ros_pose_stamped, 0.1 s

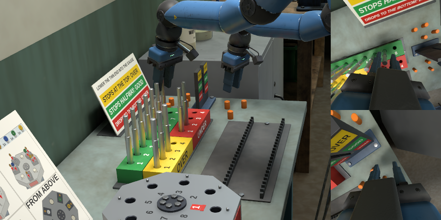R 409 -398 55, 19 -10 -98, -47 -88 0, 38. L 585 -154 149, 22 -15 -97, -57 -82 0, 28. Base. Camera 219 1328 681, 22 -90 -37, -98 -21 -8
right_pose: {position: {x: 0.4091, y: -0.3983, z: 0.0554}, orientation: {x: 0.965, y: -0.240, z: 0.107, w: 0.027}}
right_gripper: {position: 0.0381}
left_pose: {position: {x: 0.5846, y: -0.1542, z: 0.1493}, orientation: {x: 0.946, y: -0.297, z: 0.126, w: 0.039}}
left_gripper: {position: 0.0275}
base: {forward: 0.0000, left: 0.0000, turn_left: 0.000}

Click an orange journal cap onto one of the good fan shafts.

right_pose: {position: {x: 0.4010, y: -0.3898, z: 0.0561}, orientation: {x: 0.980, y: -0.163, z: 0.109, w: 0.018}}
left_pose: {position: {x: 0.5842, y: -0.1512, z: 0.1700}, orientation: {x: 0.946, y: -0.297, z: 0.125, w: 0.038}}
base: {forward: 0.0001, left: 0.0000, turn_left: 0.000}
